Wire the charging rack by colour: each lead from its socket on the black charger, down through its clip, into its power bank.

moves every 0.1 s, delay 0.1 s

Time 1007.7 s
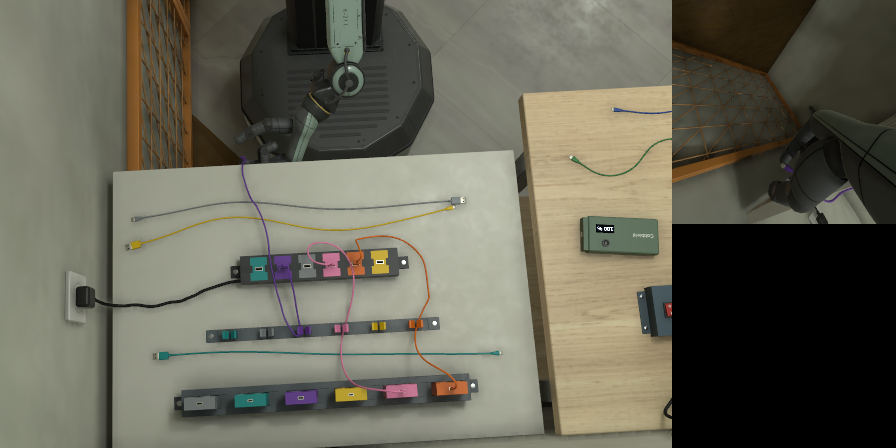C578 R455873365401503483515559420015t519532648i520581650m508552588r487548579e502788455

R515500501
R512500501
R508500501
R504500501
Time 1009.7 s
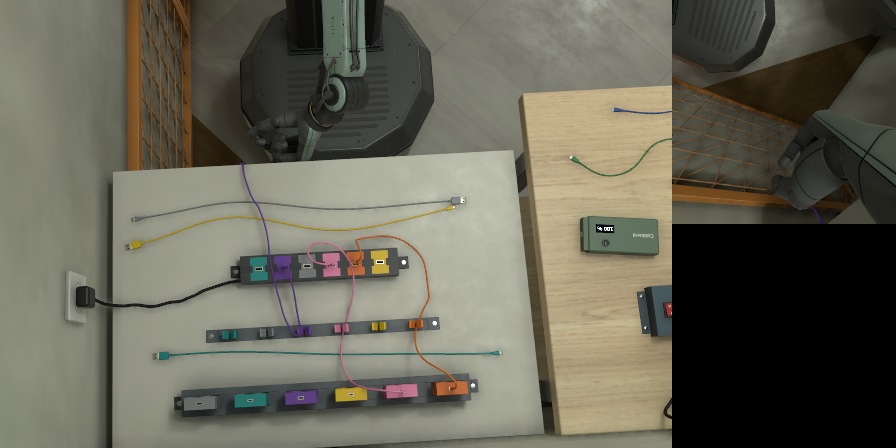C578 R458876374408539501537589473000t520543646i522570648m508552586r487548577e503788454

R491489499510493483500m500500503r500500503
R491489500508492482500m500500501
R492487500505490482500
R493485500502488481500
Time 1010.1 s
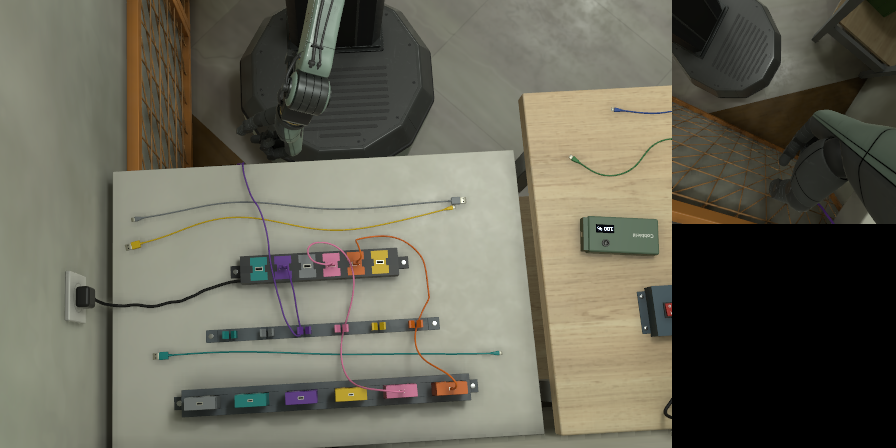C578 R455872373420560497560579488012t519534648i521578650m508553589r487548580e505788453

R494483501498487481500
R493482501495486482500
R494483501492485482500
R496482498487483483500
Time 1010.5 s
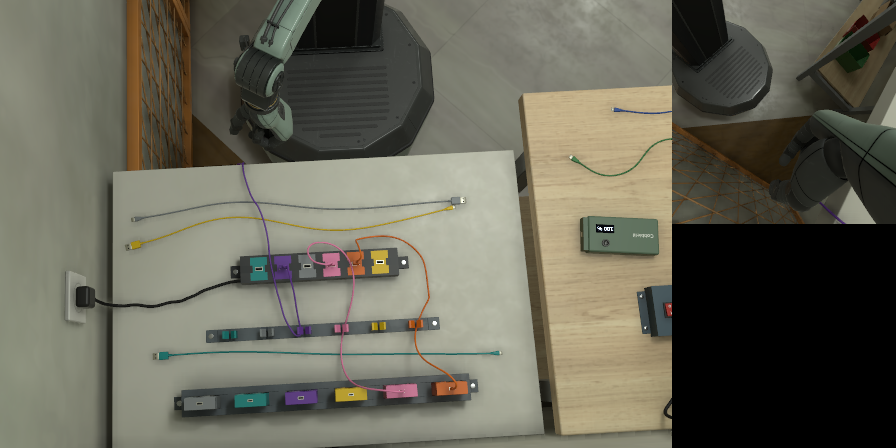C578 R454864373447581475583555501013t519533648i521578650m508553589r487548580e507788452

R499483494484483486500
R501488491484485489500
R502495489487488492500
R501504490492493496500
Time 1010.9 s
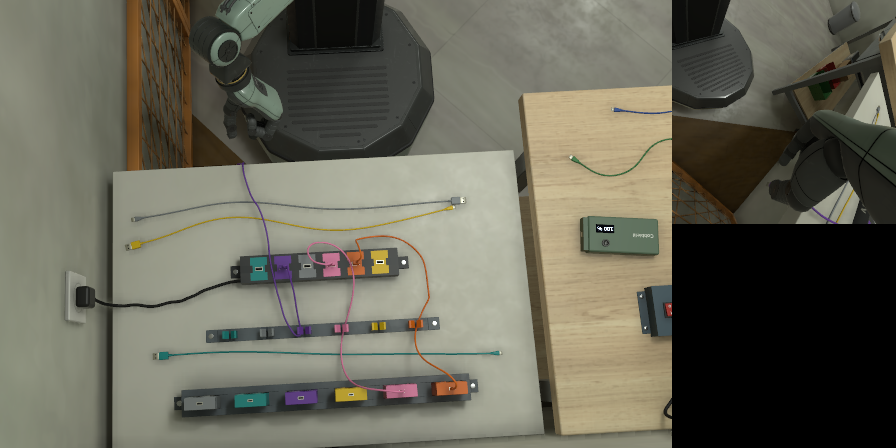C578 R455859368471579446591541510013t519533648i521578650m508553589r487548580e507788450

R500511493496496499500
R499510495
R499507497500500500500
hold
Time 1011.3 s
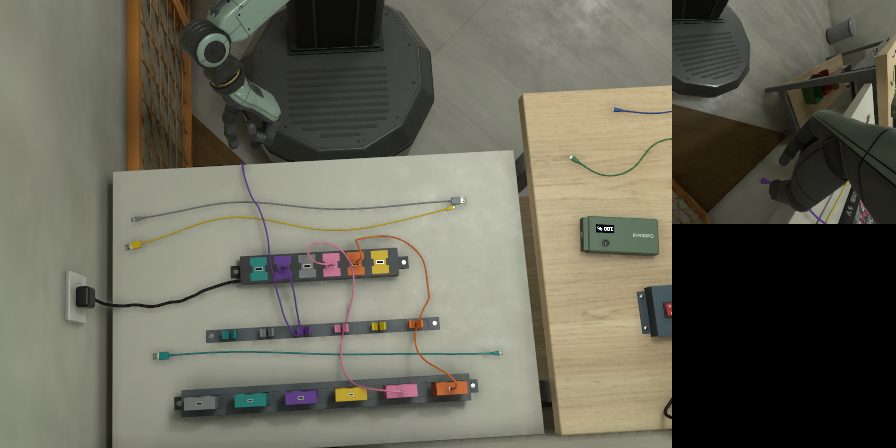C578 R454862365473577442591540511013t519533648i521578650m508553589r487548580e505788448

hold
R500503498
R499506495
R497509491499500500500
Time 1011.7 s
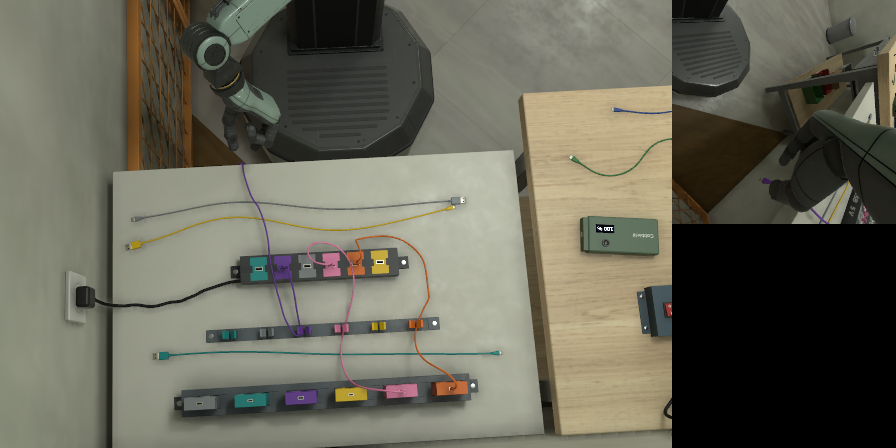C578 R454864365473577443591540511013t519533648i521578650m508553589r487548580e504788447

R496510489
R497510490499500500500
R498508491
R498506493
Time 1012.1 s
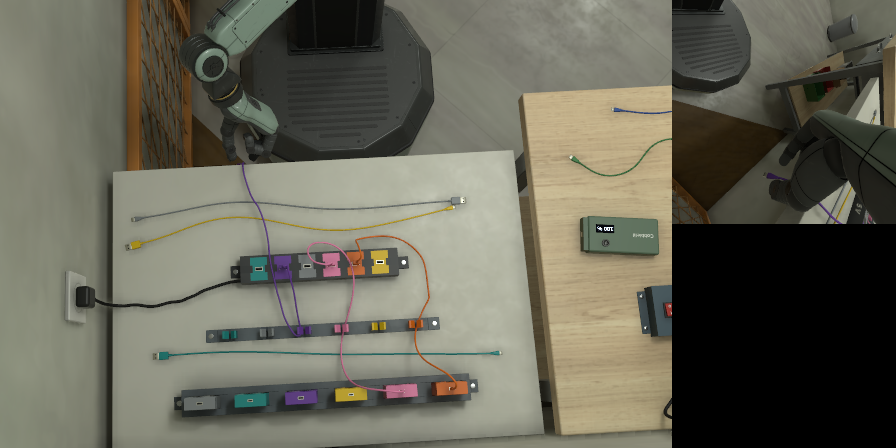C578 R453868360473577441591540511013t519533648i521578650m508553589r487548580e501788444

R499504494
R499503496
R499502497
hold
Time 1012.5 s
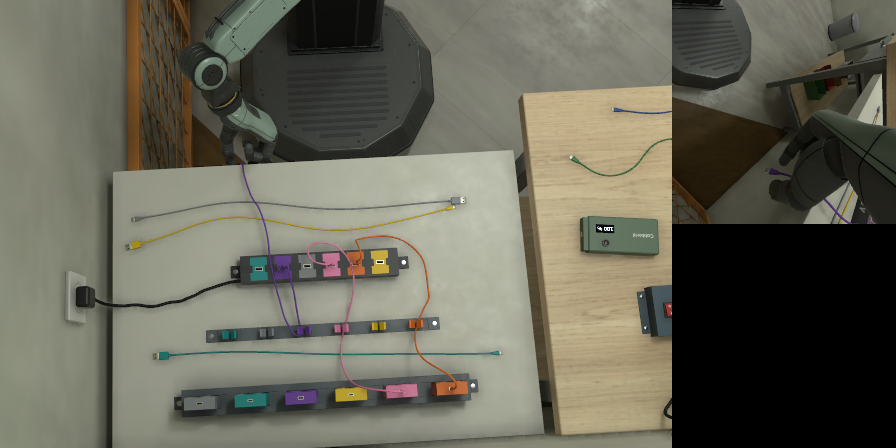C578 R452870358473577441591540511013t519533648i521578650m508553589r487548580e499788443

hold
hold
R500500500t500503500i500498500
Rt500505500i500497500
R499501500i500497500
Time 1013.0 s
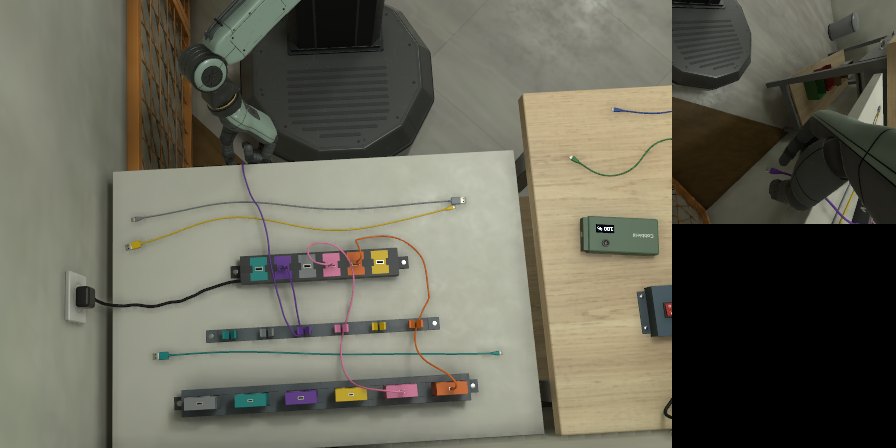C578 R452870358473576441591540511010t519536648i521577650m508552589r487548580e499788442

Rt500504500i500496500
Rt500503500i500496500
Rt500503500i500496500
Rt500503500i500496500
